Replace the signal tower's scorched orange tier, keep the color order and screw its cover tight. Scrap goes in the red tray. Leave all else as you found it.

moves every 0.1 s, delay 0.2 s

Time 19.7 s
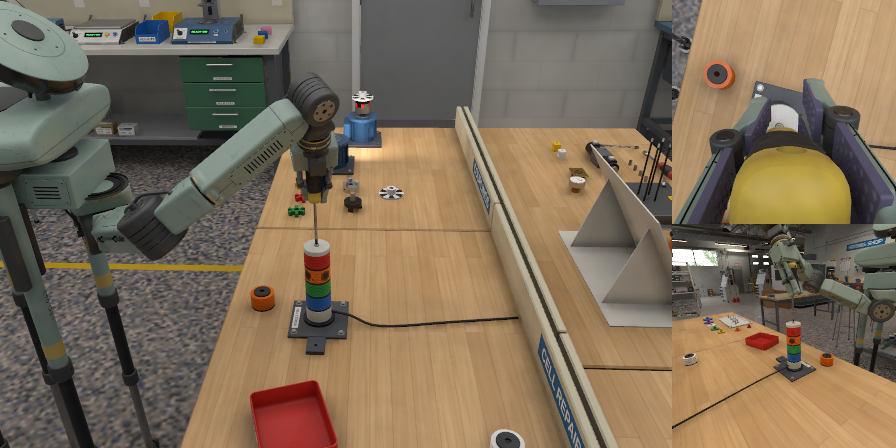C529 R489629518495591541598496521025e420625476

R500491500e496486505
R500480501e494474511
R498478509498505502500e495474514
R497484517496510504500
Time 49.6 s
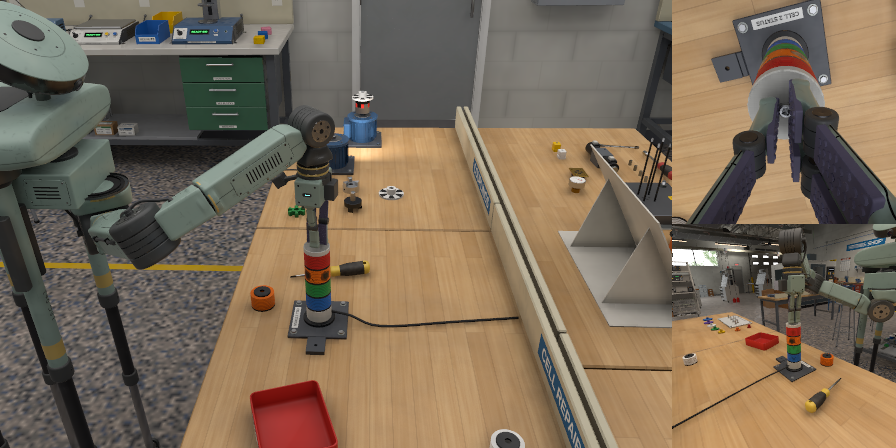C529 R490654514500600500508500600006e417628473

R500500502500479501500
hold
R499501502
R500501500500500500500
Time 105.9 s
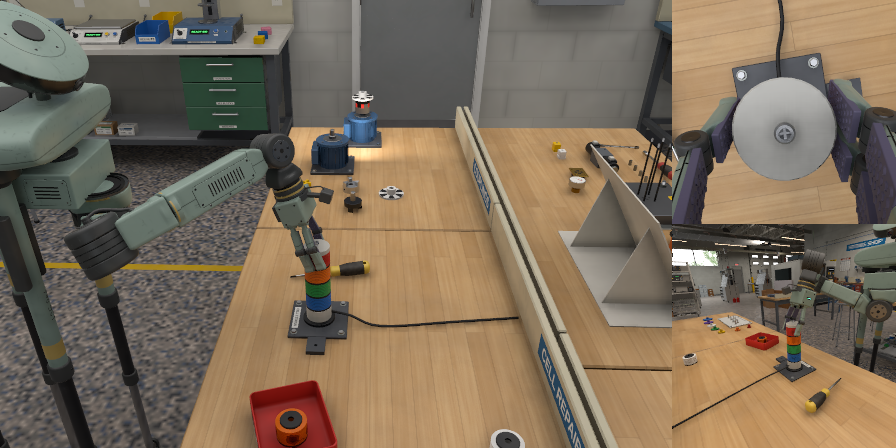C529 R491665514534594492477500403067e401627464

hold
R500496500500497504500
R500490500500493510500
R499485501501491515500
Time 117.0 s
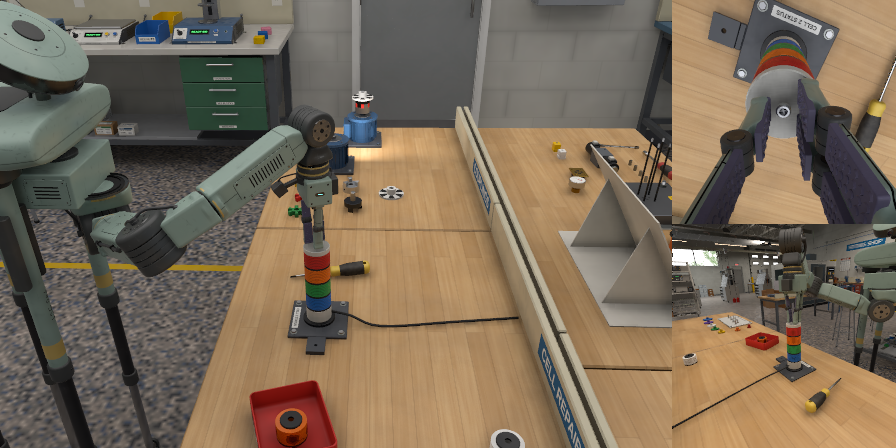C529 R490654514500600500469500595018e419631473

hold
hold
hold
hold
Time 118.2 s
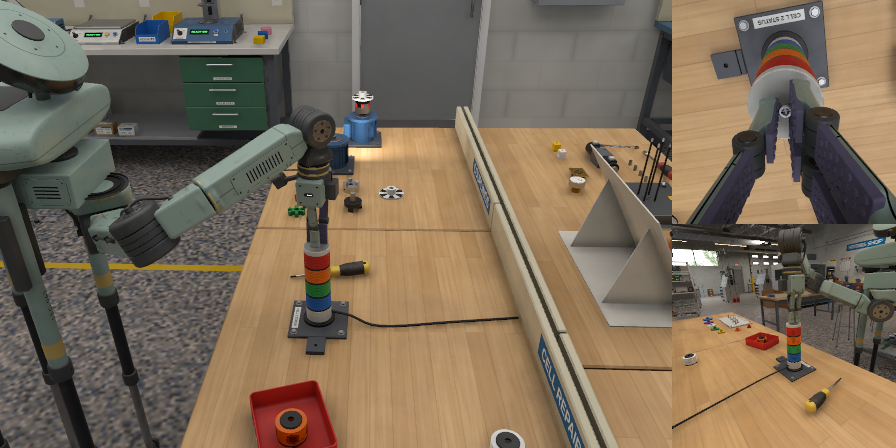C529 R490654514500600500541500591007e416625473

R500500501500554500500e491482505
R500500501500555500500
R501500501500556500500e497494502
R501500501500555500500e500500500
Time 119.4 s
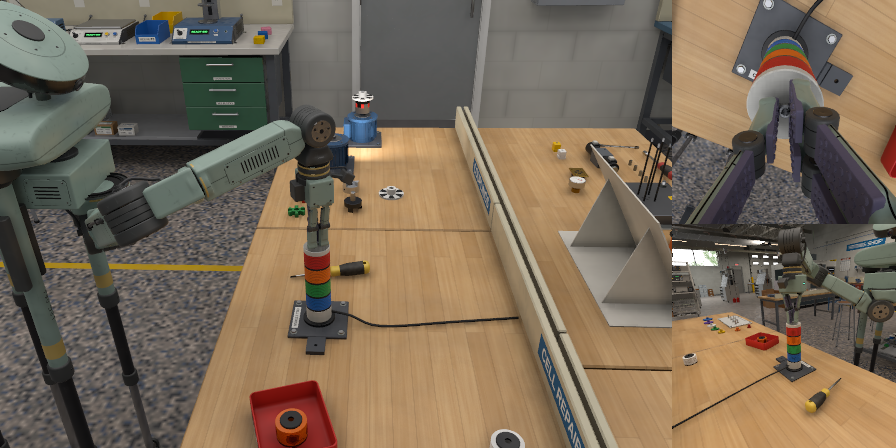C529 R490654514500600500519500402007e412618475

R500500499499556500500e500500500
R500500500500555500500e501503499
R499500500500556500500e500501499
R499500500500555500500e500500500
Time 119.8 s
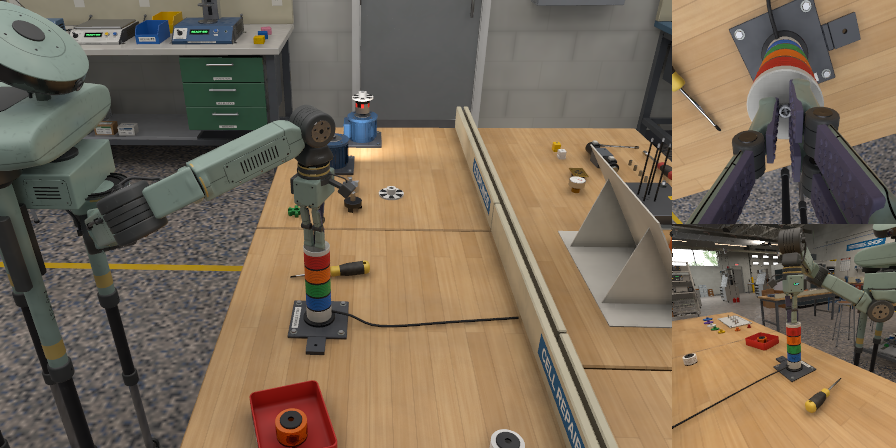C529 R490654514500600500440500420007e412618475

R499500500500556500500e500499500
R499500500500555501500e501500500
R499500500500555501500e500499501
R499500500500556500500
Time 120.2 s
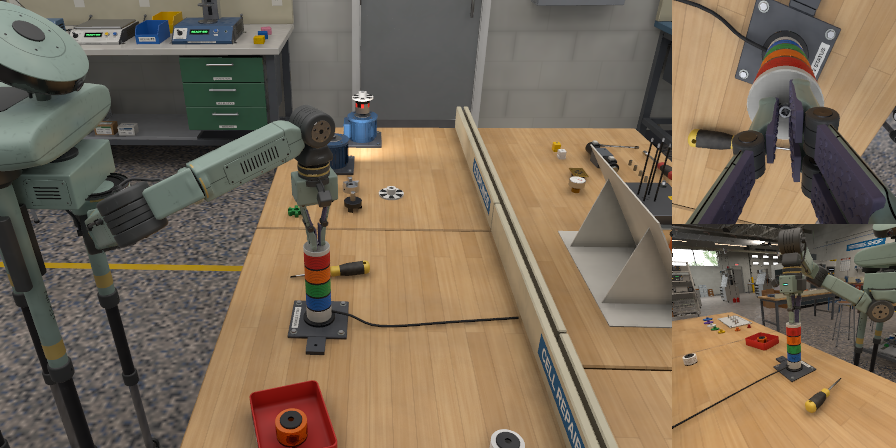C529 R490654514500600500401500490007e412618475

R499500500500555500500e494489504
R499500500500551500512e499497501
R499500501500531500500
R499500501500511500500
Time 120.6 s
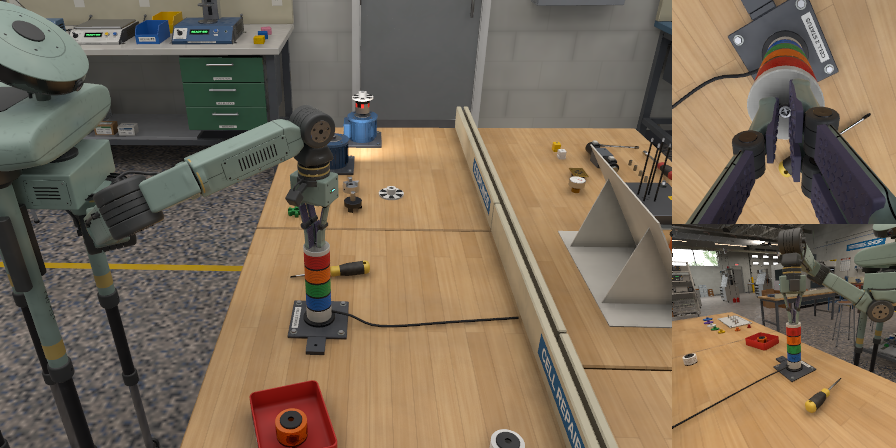C529 R490654514500600500425500566008e411615476

hold
hold
hold
R500500500500477501500
R500500500500453501500
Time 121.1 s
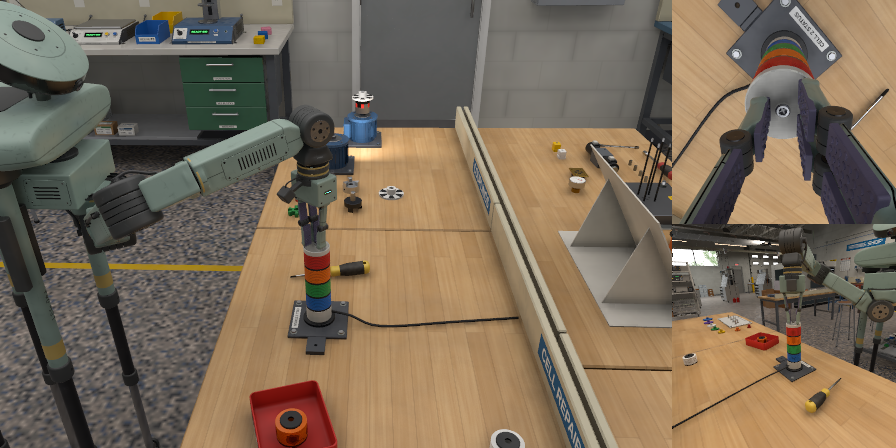C529 R490654514500600500432501573019e411615476

R500500500500444500500e510520493
R500500500500445500500
R500500500500445500500
R501500500500445500500
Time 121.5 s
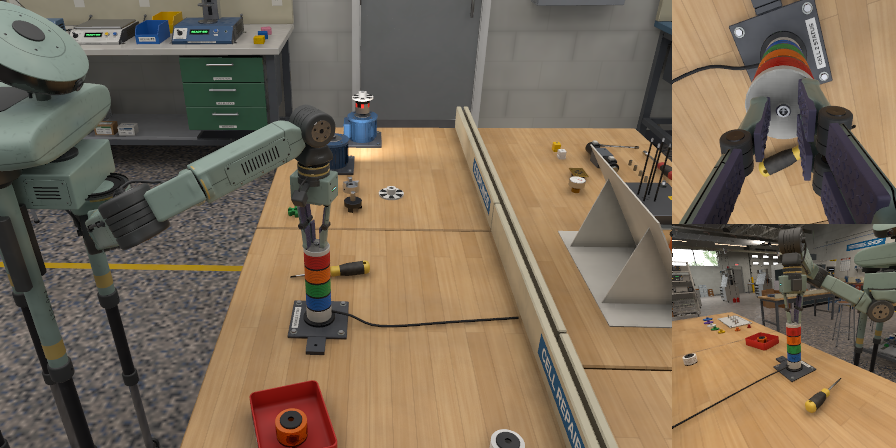C529 R490654514500600500401500516019e415622474

R500501500500446500500
R500501500500445500500e502503500
R500500500500444500500
R500499500500444500500e499497501
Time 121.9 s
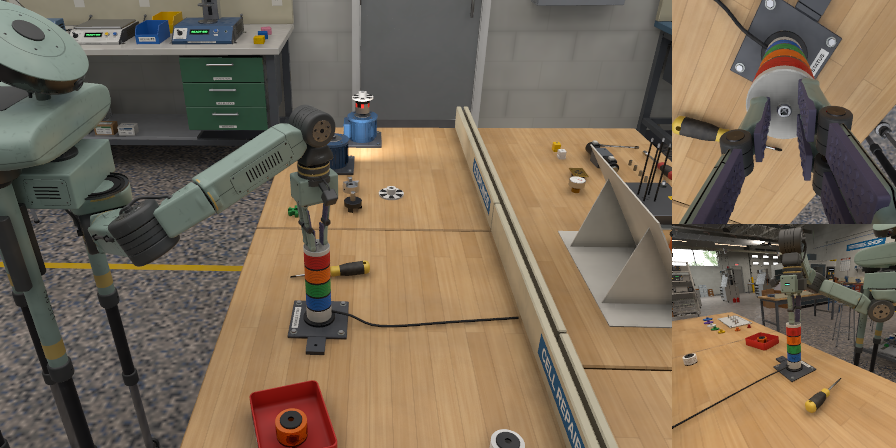C529 R490654514500600500421500438019e417627473

R500500500500444500500
R500500500500445500500e500499500
R500500500500446500500e499498500
R500500500500445500500e500501500
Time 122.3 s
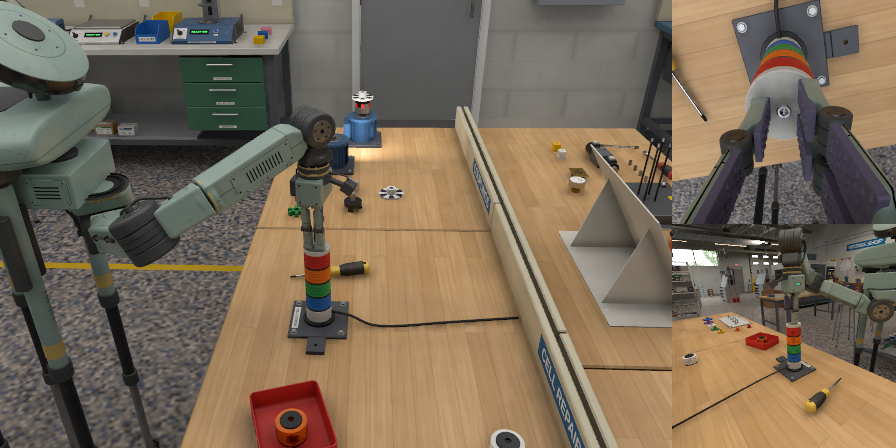C529 R490654514500600500494500400019e417627473

R500500500500445500500e500498501
R500500500500444500500
R500499500500445500500e499499500
R500500500500445500500
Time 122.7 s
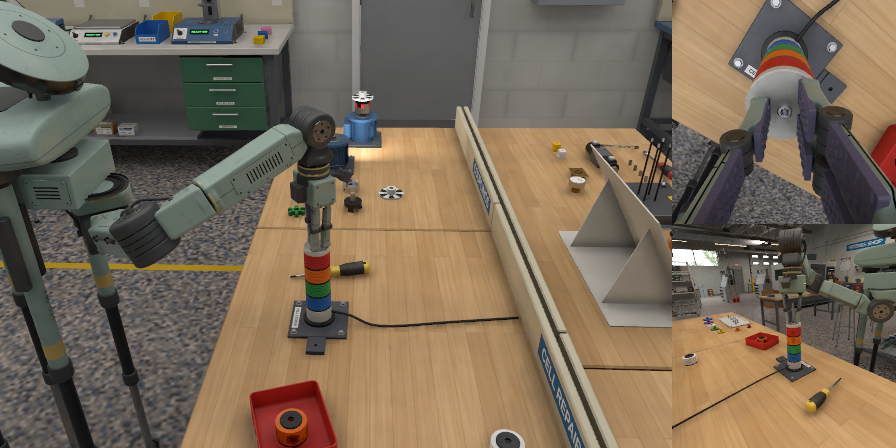C529 R490654514500600500570500428019e417627473

R500500500500445500500e499499500
R500501500500445500500e499497500
R500500500500446500500e501501500
R500500500500445500500e500498501
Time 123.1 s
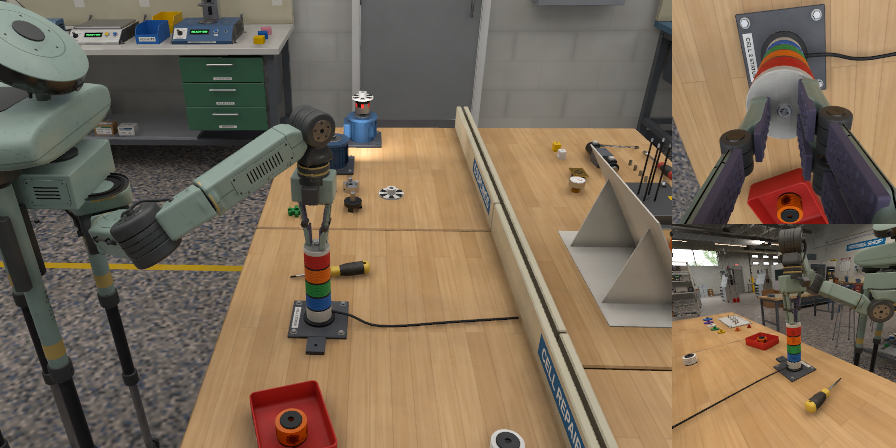C529 R490654514500600500600500504019e417626473

R500500500500445500500
R500499500500445500500e499499500
R500500500500444500500
R500500500500444500500e502503500
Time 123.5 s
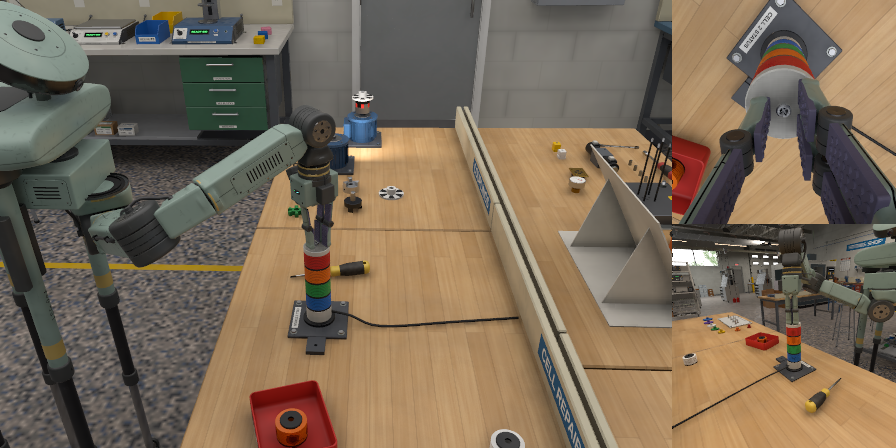C529 R490654514500600500565500576019e417627473

R500501500500445500500e499498500
R500500500500449500500
R500500500500467500500
hold
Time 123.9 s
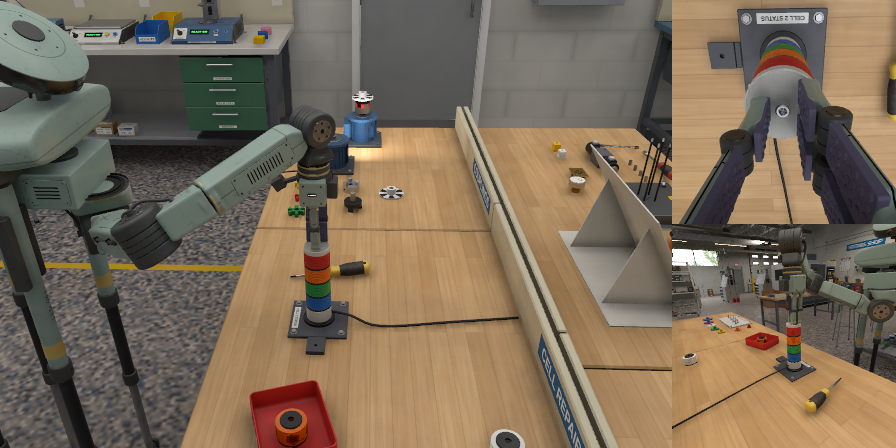C529 R490654514500600500487500599019e417628473

hold
R500499500500500500481
hold
R500500500
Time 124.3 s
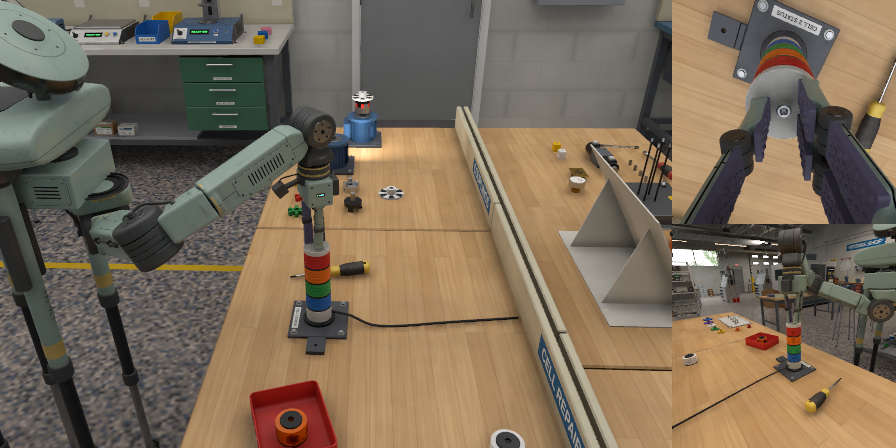C529 R490654514500600500468500595019e418629473

hold
hold
hold
hold
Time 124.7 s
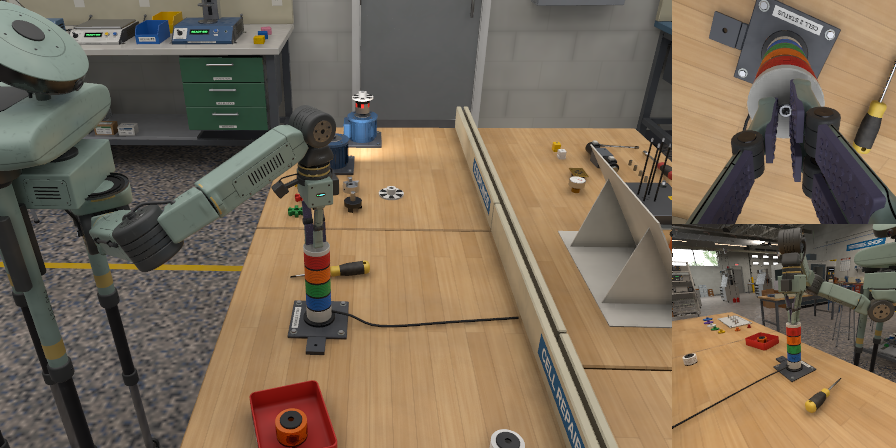C529 R490654514500600500468500595007e418629473

hold
R499500501500504500500
R499500501500523500500
R499500501500544500500e493486502
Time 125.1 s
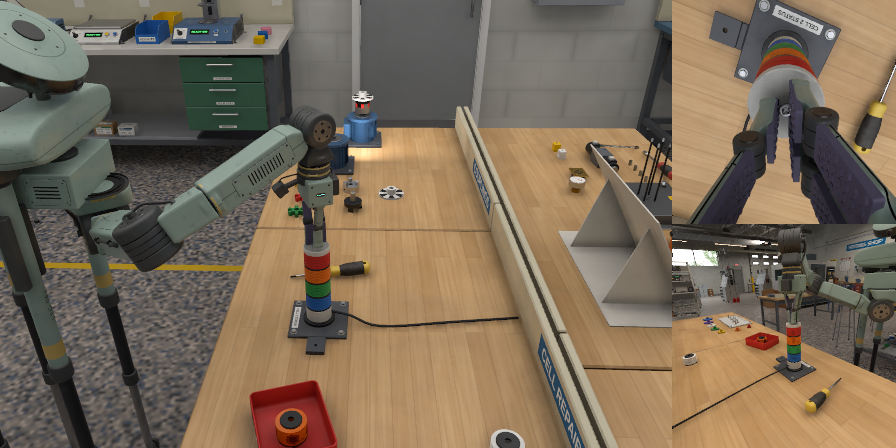C529 R490654514500600500469500595006e418628473

R499500501500554500500
R500501502500555500500
R500501502500556500500
R500501502500555500500e491482505
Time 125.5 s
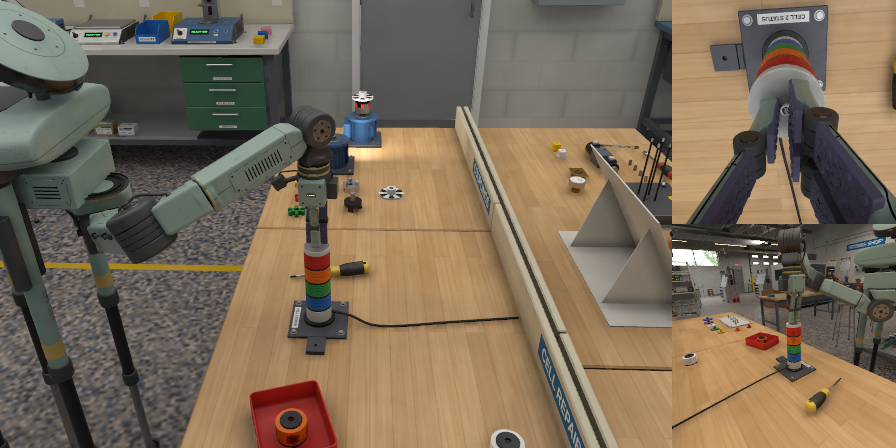C529 R490654514500600500532500595006e415622474

R500501501500555500500e494489503
R501501501500557500500e497495502
R501501501500555500500e500499501
R501501501499555500500e500499501
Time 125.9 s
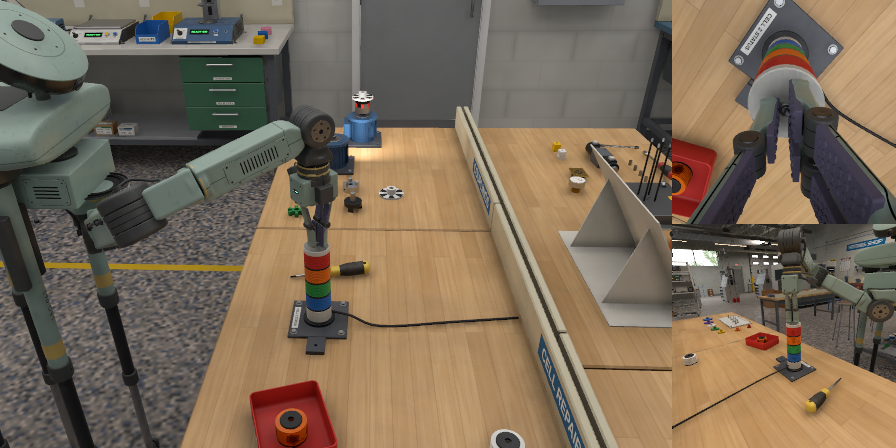C529 R490654514500600500592500540006e412618475

R501501501499556500500e503504499
R502501501500556500500
R502501500500556500500e501501500
R502501500500556500500e500499501
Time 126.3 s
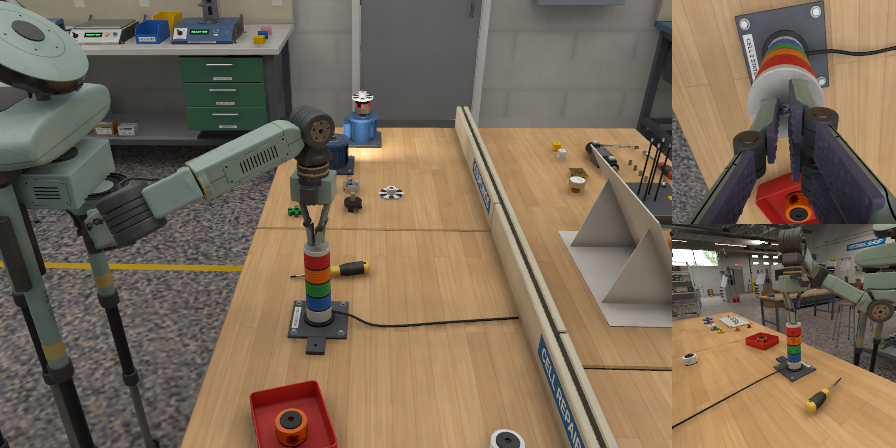C529 R490654514500600500591500459006e412617475

R501501500500556500500e501502500
R501501499499557500500e500499501
R501501499500555500500e501501500
R501501499500555500500e499499500
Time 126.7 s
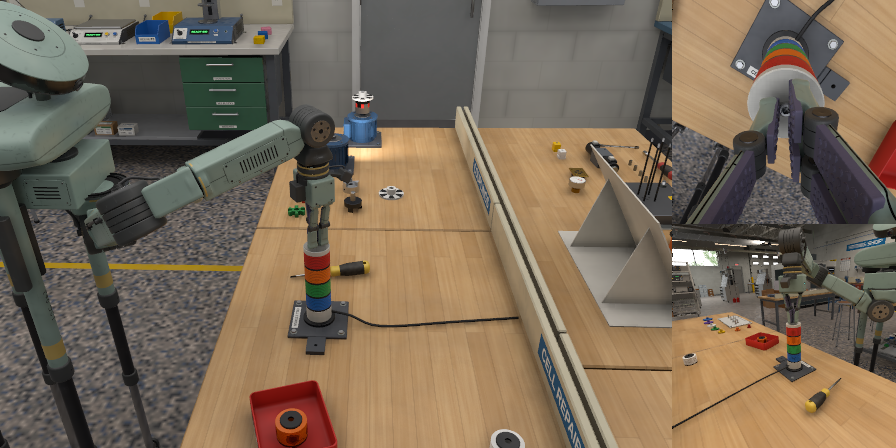C529 R490654514500600500530500405006e412618475

R501501499500556500500e501501499
R500501499500557500500e499498500
R500501499500555500500e500501500
R500501499500556500500e501502500
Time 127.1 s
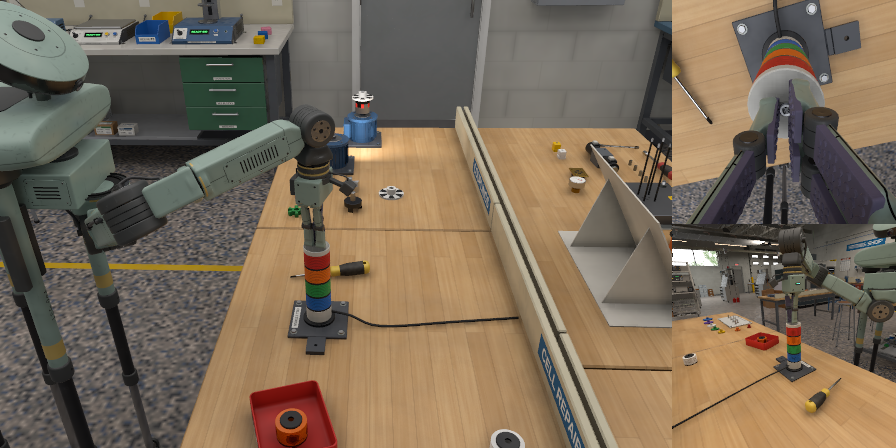C529 R490654514500600500450500413006e412617475

R499501499500556500500e501502499
R499501499500556500500e500500499
R499501499500556501500e501502499
R499501499500555501500
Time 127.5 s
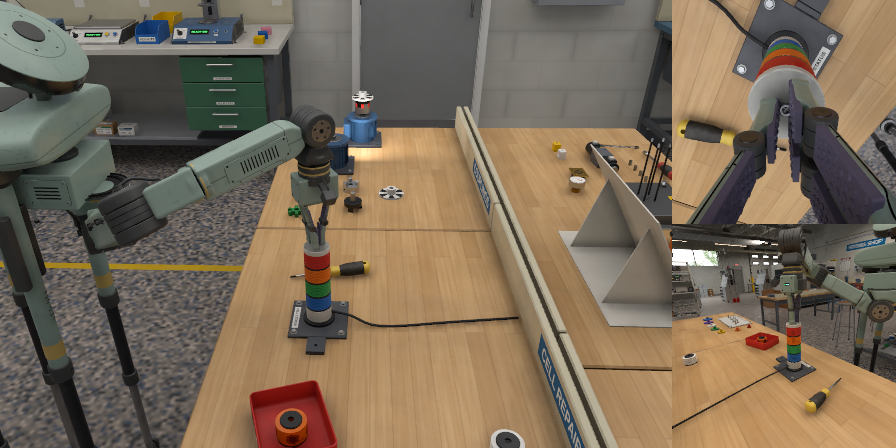C529 R490654514501600500402500479006e412618475

R499501500500554500500
R498501500500552500513
R498501500500532500500
R499501500500511500500
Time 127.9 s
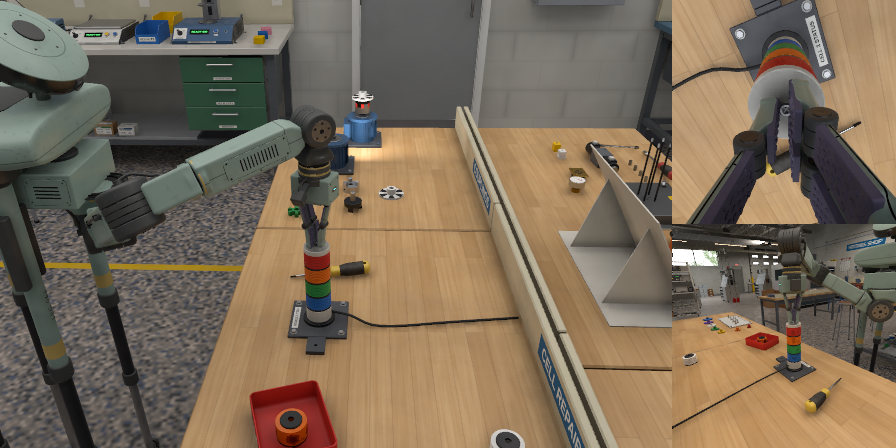C529 R490654514500600500419500559006e410613477

hold
hold
hold
hold
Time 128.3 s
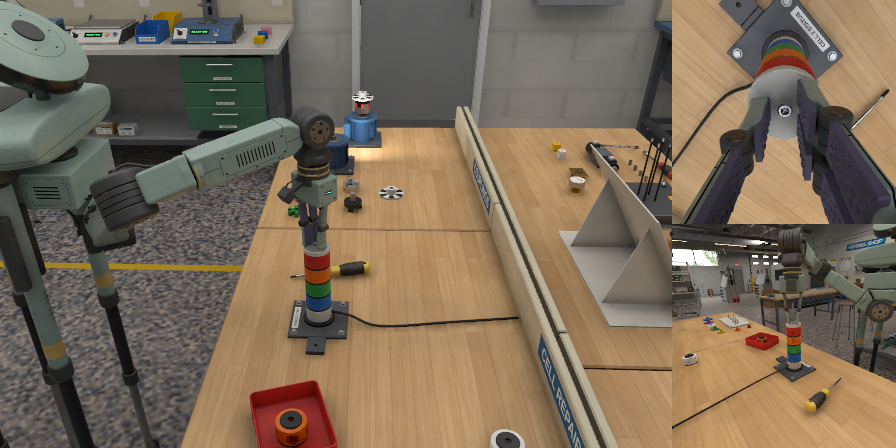C529 R490654514500600500431500573019e409612477

R499500501
R499499501500496500500e502504498
R500499501500477500500
R501500500500457500500
R500500500500447501500
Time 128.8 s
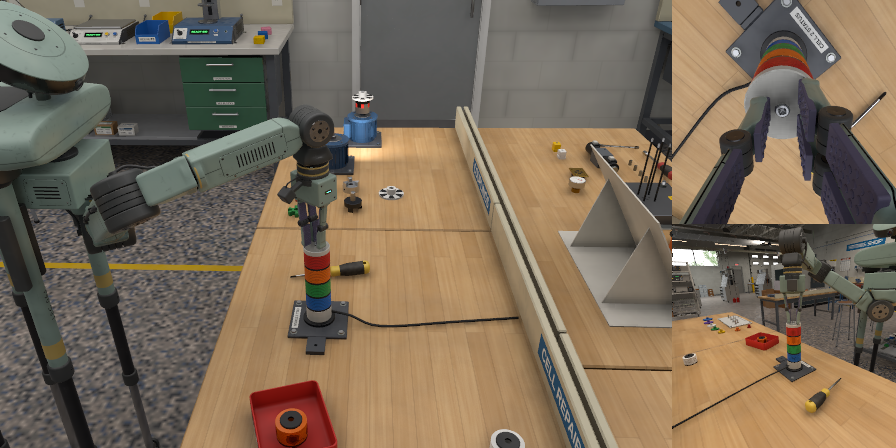C529 R490654514500600500421500561019e410614476

R500500500500445500500
R500501500500445500500
R500501500500445500500
R500500500500445500500e510518497
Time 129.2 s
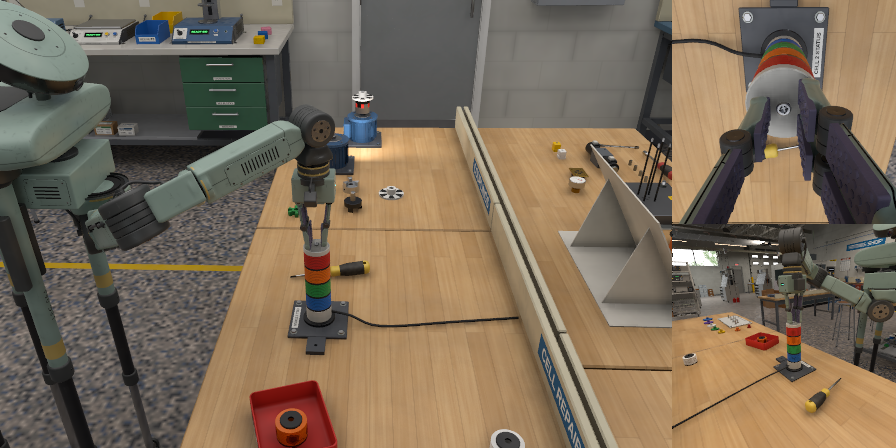C529 R490654514500600500401500486019e414621474

R500500500500445500500
R500500500500445500500e503504500
R500500500500444500500
R500500500500446500500e500499500
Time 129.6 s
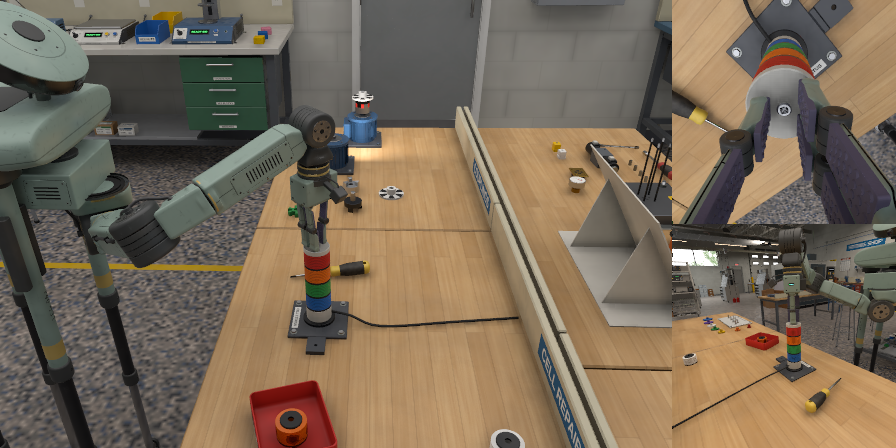C529 R490654514500600500445500417019e417626473

R500501500500444500500e499498500
R500500500500446500500e500500500
R500499500500446500500e499499500
R500500500500445500500
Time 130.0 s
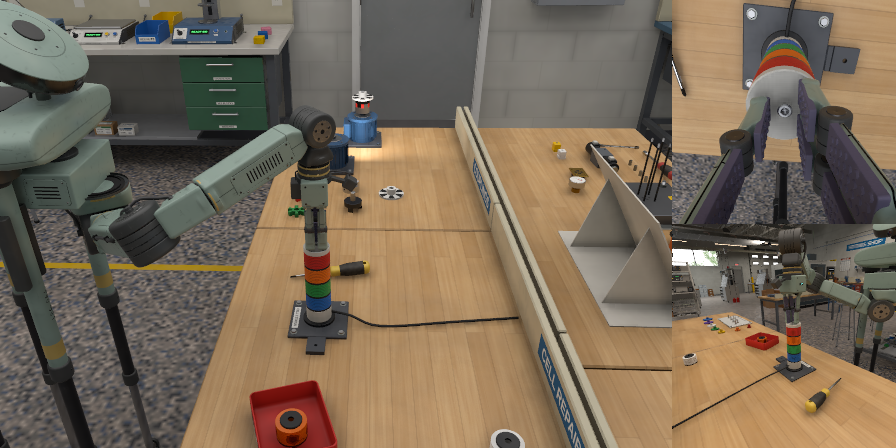C529 R490654514500600500524500403019e417627473

R499500500500445500500e499498500
R500500500500444500500
R500500500500444500500e499497501
R501501500500445500500e498499500
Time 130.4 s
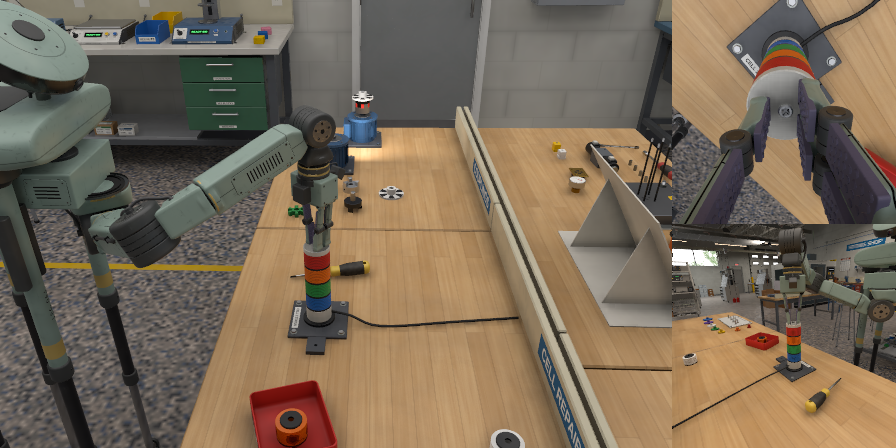C529 R490654514500600500588500452019e417627473

R500500500500446500500e501502500
R500499500500444500500e500499500
R500500500500446500500
R500500500500445500500e499498500
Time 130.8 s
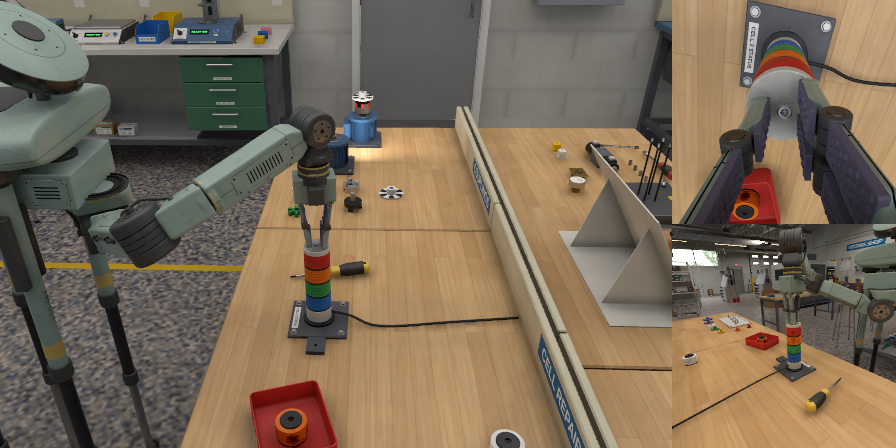C529 R490654514500600500595500533019e417626473

R500501500500445500500
R500500500500444500500e499497501
R500500500500444500500e499498501
R500499500500445500500
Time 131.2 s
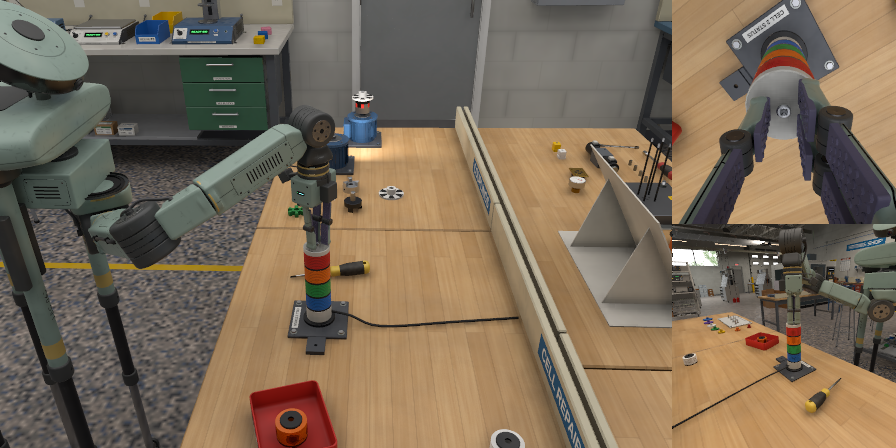C529 R490654514500600500539500592019e417627473

R500500500500449500500
R500501500500468500500
R500501500
R500500500500498500500
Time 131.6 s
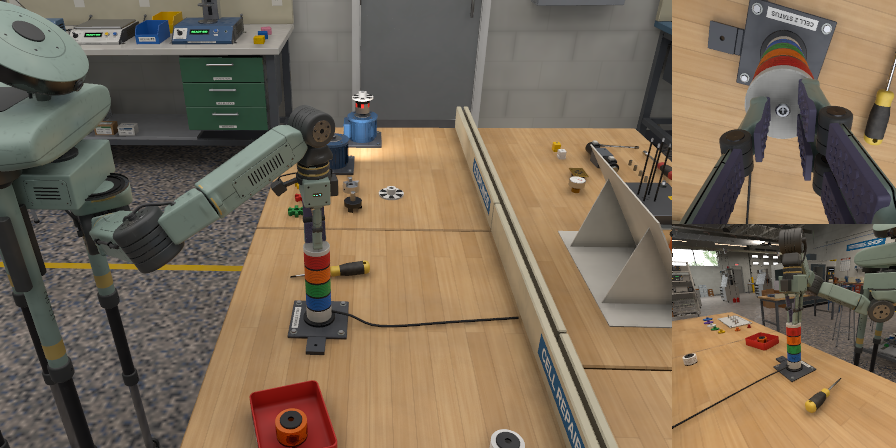C529 R490654514500600500472500596019e418630473

hold
hold
R500500500500500500481
hold
hold
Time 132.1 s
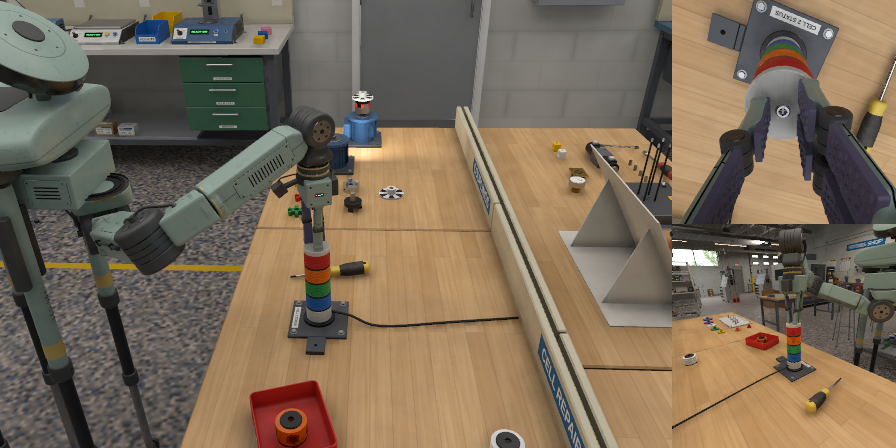C529 R490654514500600500471500596019e419630473

hold
hold
hold
hold
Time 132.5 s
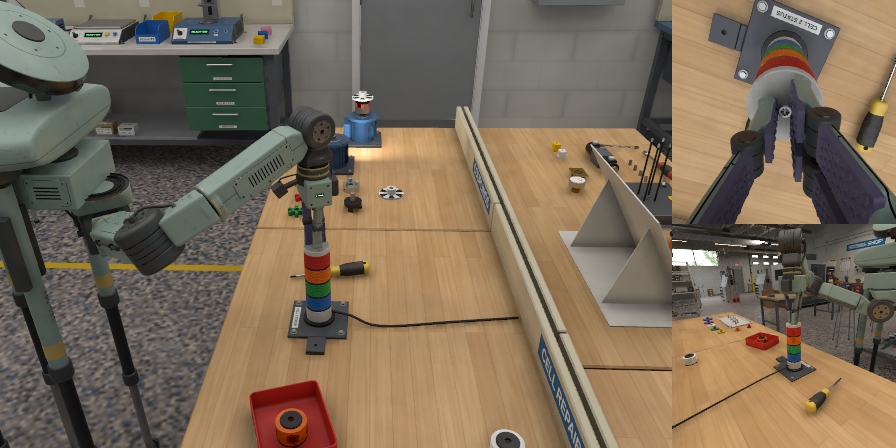C529 R490654514500600500471500596008e418630473

hold
R500500502500504500500
R500500502500524500500
R500500502500544500500
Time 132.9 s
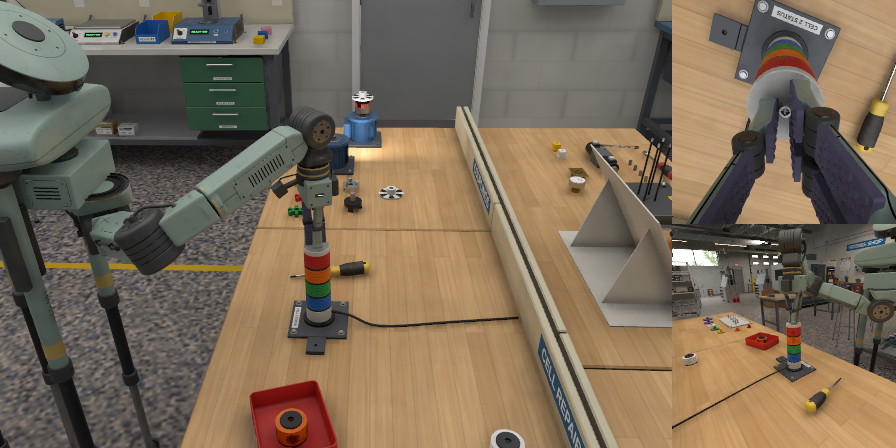C529 R490654514500600500471500596007e418630473

R500500502501553500500e492484502
R500500501501556500500
R500500501500555500500
R500500502500556500500
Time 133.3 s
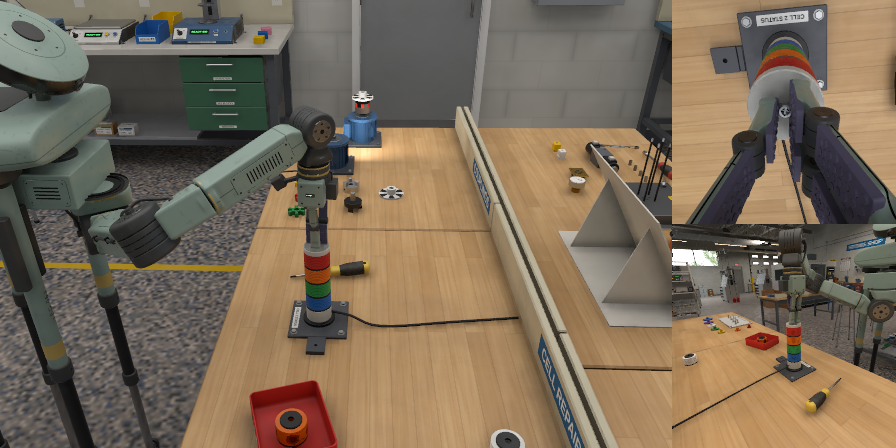C529 R490654514500600500535500594007e415624473

R500500502500556500500
R500500501500555499500e494489503
R500500501500555499500e497494501
R501500501500556500500e501502499
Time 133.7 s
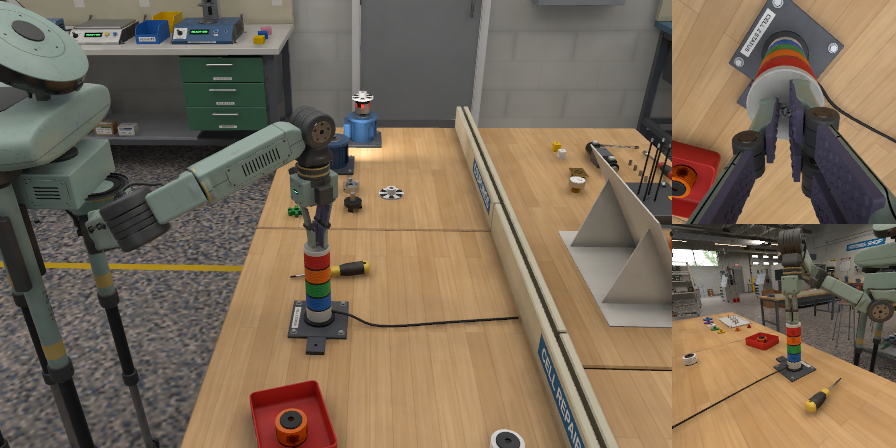C529 R490654514500600500593501538007e412618475

R501500501500556500500
R501500501500556500500e500501500
R500500500500556499500e499500500
R500500500500556499500e500502499
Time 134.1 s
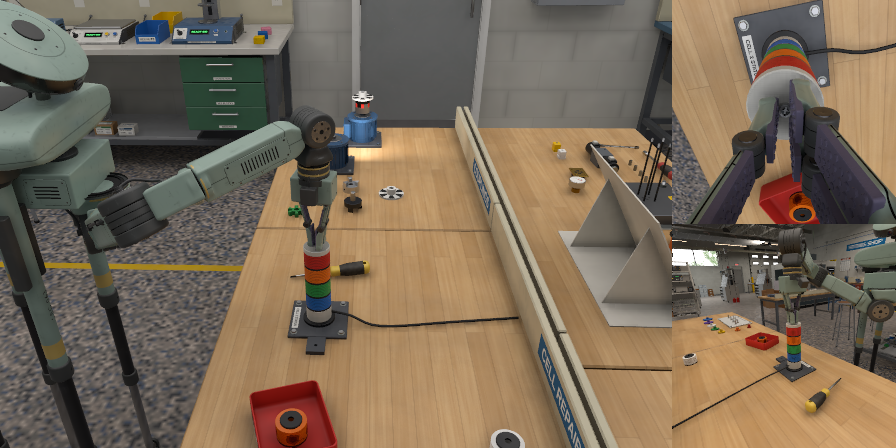C529 R490655514500600500590500457007e412618475

R500500500500556500500e499498500
R500500500500555500500e501501500
R500500500500555500500e499498501
R500500500500555500500e501501500
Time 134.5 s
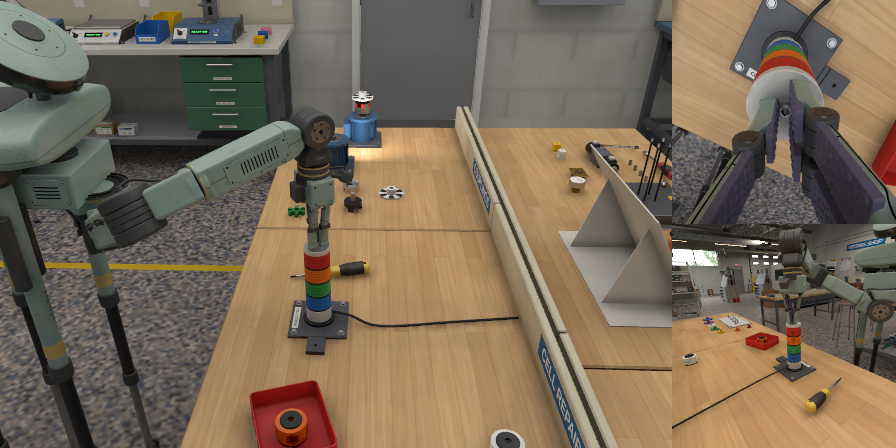C529 R490655514500600500527500404007e412618475

R500500500500555500500
R499500500500556500500e500500500
R499500500500554500500e502503499
R499500500500555501500e502504499
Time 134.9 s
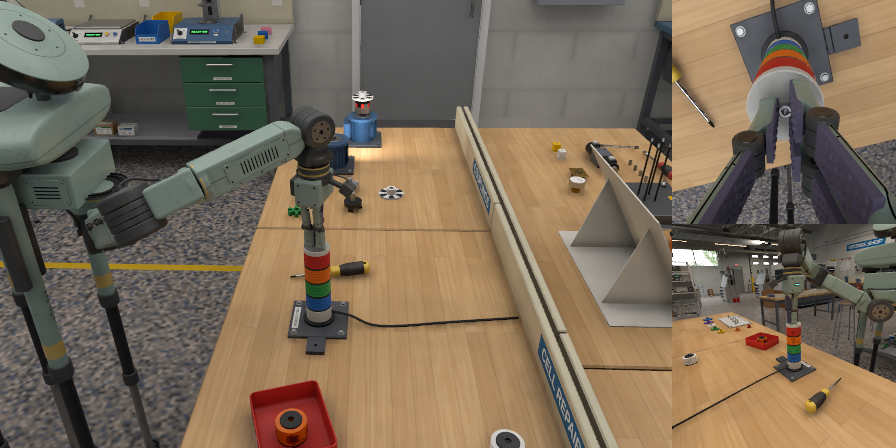C529 R490655514500600500447500415007e412617475

R499500500500555500500e500500500
R499500500500555500500e500501499
R499500500500556500500
R499500501501554501500e499499500
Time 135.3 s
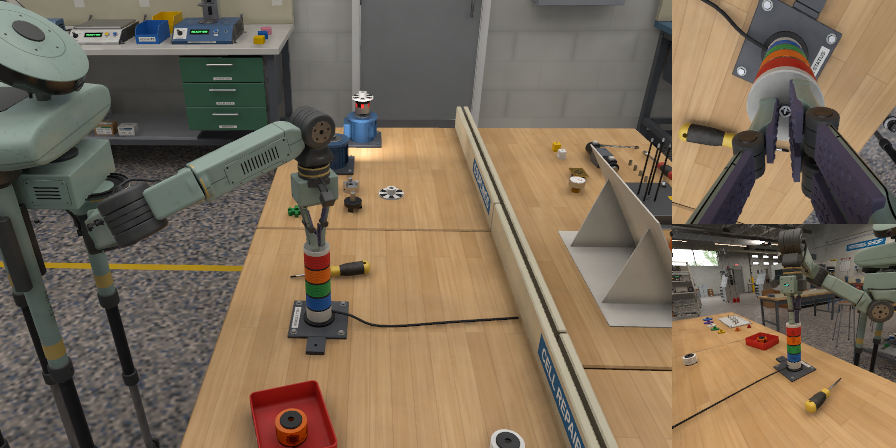C529 R490655514501600500402501483007e412618475

R499500501501554500500e499500500
R498500501500552500512
R499500501500532500500
R499500501500511501500
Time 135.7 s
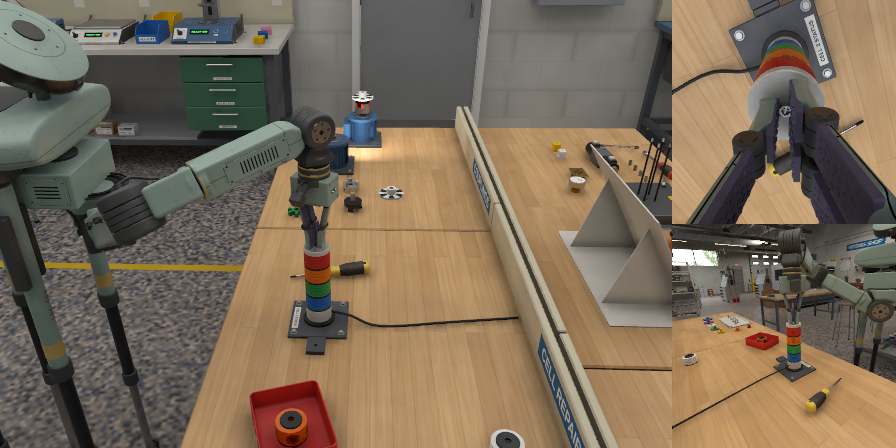C529 R490655514501600500421501561007e411615476

hold
hold
hold
hold
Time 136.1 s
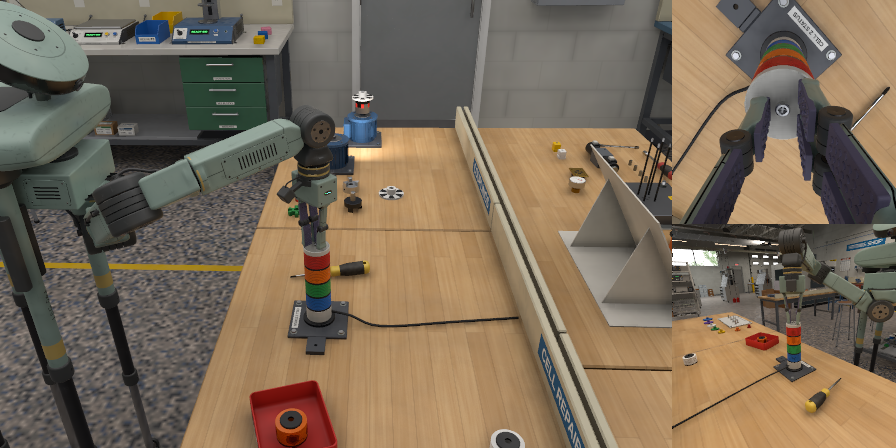C529 R490654514500600500433500575019e411614477

hold
R500500500
R500499499500496500500
R500499499500478500500
R500499500500459500500
R500500501500450500500
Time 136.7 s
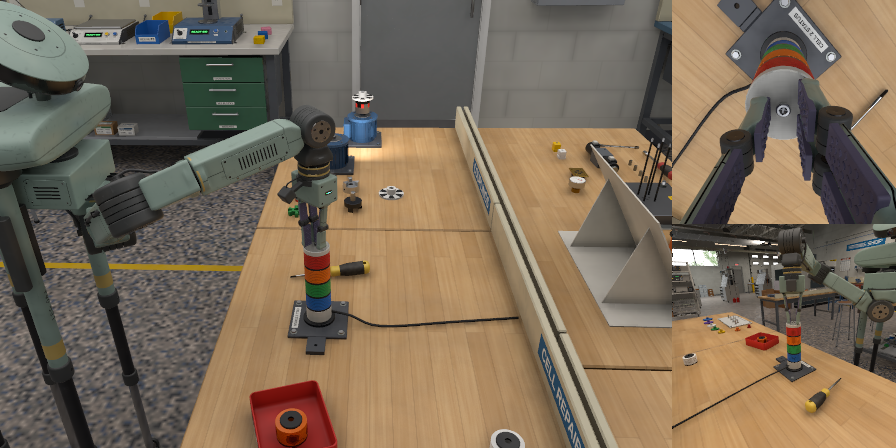C529 R490654514500600500424500564019e411615476

R500500501500449500500e509519494
R500500500500449500500
R500501499500448500500
R500501500500449500500
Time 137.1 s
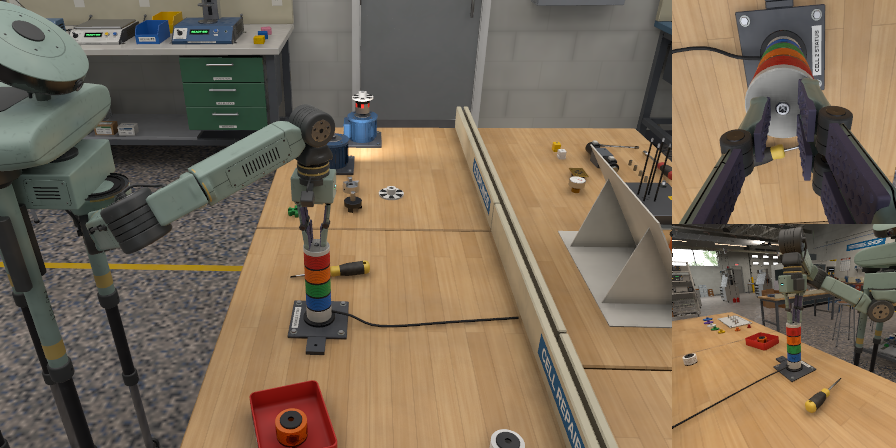C529 R490654514500600500400500493019e415623474

R500500501500447500500
R500500500500448500500e501501500
R500500500500449500500
R500500500500449500500e499497501
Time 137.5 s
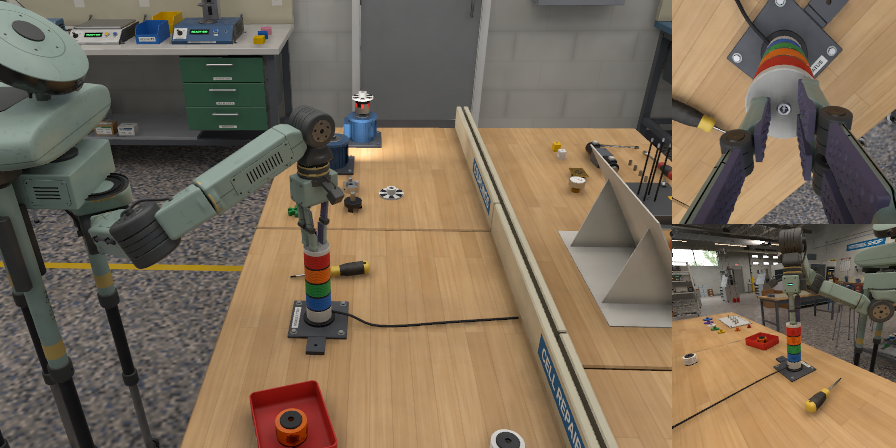C529 R490654514500600500434500425019e417627473

R501500500500448500500
R500499499500448500500e500502499
R500500500500449500500e498497500
R500501500500449500500
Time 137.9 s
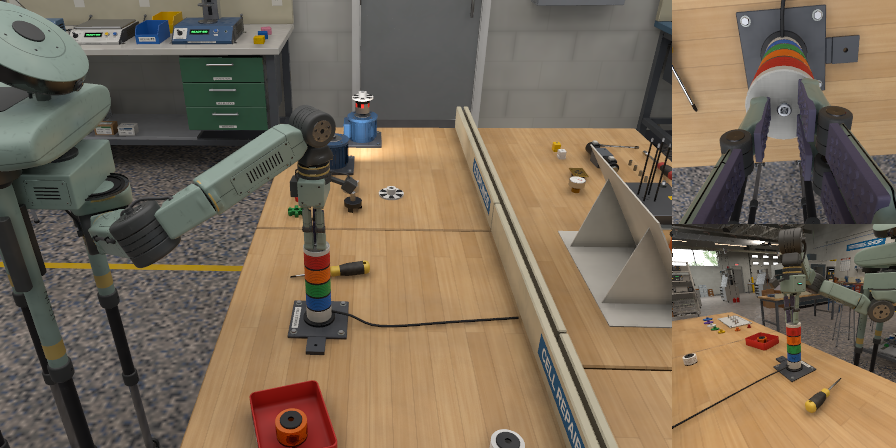C529 R490654514500600500507500400019e417627473

R499500500500449500500e499498500
R500500500500448500500
R500499500500449500500e501502500
R500500501500447500500e500498501
